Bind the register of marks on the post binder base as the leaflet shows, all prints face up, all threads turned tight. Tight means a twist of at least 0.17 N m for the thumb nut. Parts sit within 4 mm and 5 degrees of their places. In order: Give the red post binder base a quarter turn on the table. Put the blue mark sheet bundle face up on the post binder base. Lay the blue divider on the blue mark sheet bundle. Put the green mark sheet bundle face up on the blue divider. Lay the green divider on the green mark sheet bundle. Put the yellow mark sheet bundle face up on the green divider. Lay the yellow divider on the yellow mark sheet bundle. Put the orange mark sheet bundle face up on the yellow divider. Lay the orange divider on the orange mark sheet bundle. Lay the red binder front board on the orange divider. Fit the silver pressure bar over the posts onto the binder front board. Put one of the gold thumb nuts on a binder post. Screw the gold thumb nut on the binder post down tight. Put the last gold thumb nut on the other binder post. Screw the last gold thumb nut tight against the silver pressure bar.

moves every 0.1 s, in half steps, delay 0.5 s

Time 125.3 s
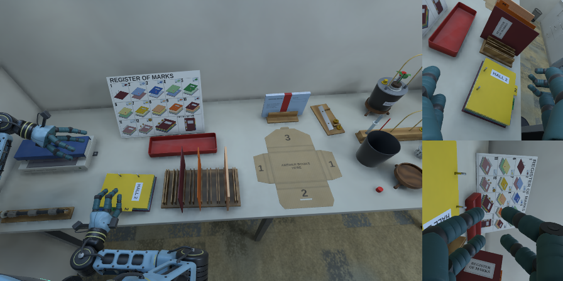C554 R407682332500519598488403519018t519483631i519517632m481517631r481483631e484670271 L372663368587549494519457412112t519566631i519434631m481434631r481566631e315660298

R559426590486474469500e559406522
R574440568482472470500e569402502
R583454544477472471500
R592470517473472474500
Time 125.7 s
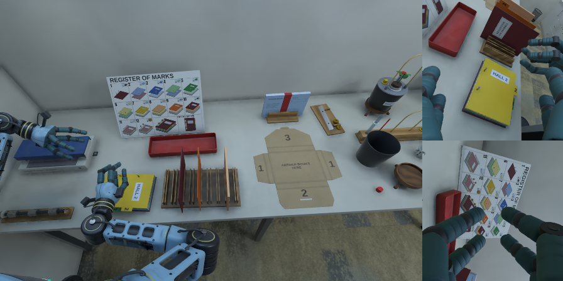C554 R412669350492522597471406519018t519483631i519517632m481517631r481483631e491659280 L372663368587549494519457412112t519566631i519434631m481434631r481566631e315660298

R597482498469474473500
R599492486466474475500
R600498480466474475500
R601500478466474477500
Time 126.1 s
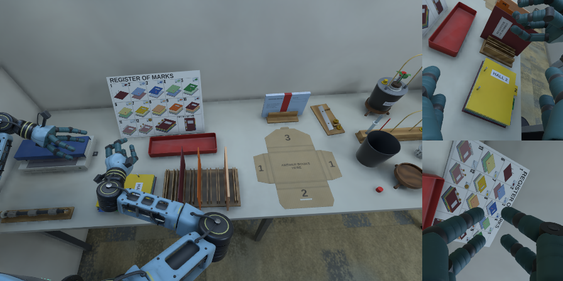C554 R421659364483532593452415520018t519483631i519517632m481517631r481483631e502643282 L372663368587549494519457412112t519566631i519434631m481434631r481566631e315660298

R601502478464474476500
R599500478464474476500
R598502480464474476500
R596502479466474477500
